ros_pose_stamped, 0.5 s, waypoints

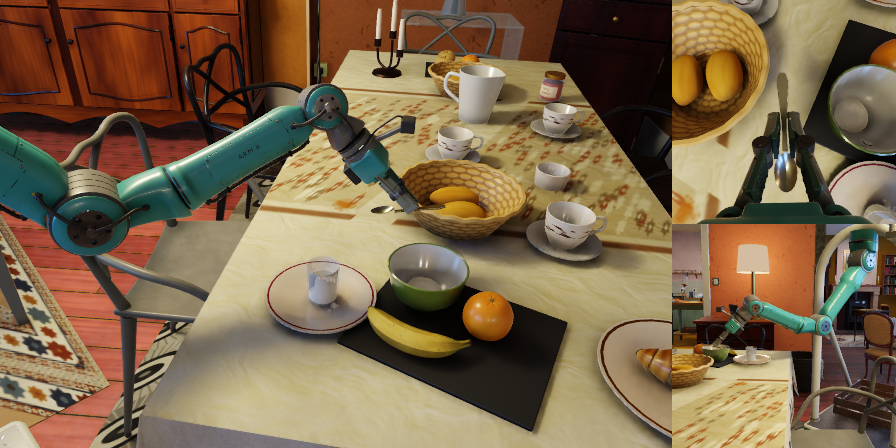R 1028 -349 124, 44 -53 -73, -77 -63 -1, 8. Camera 347 -816 595, 61 58 -54, 70 -72 2
pose: {position: {x: 1.0284, y: -0.3491, z: 0.1238}, orientation: {x: 0.840, y: -0.400, z: 0.333, w: 0.155}}
gripper: {position: 0.0079}

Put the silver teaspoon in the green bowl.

pose: {position: {x: 0.9510, y: -0.4680, z: 0.1307}, orientation: {x: 0.708, y: -0.572, z: 0.324, w: 0.259}}
gripper: {position: 0.0000}
